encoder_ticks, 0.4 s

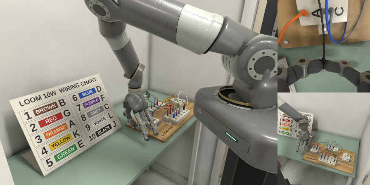R joints 23 64 -50 117 -88 -53 -48, 243 -408 46, -1 3 -100, -46 89 3, 1, tips 0 -14 157, 30 103 173, 0 11 159, -30 103 173. Torso joints 849. Base. Camera 464 377 562, -27 -88 -38, -96 29 1
2307,2780,1482,3380,1044,1450,1502,1,0,-14,157,30,103,173,0,11,159,-30,103,173,849,0,0,2048

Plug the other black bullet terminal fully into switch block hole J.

2290,2715,1416,3403,973,1404,1543,0,0,-7,153,30,99,175,0,-2,152,-30,99,175,849,0,0,2048
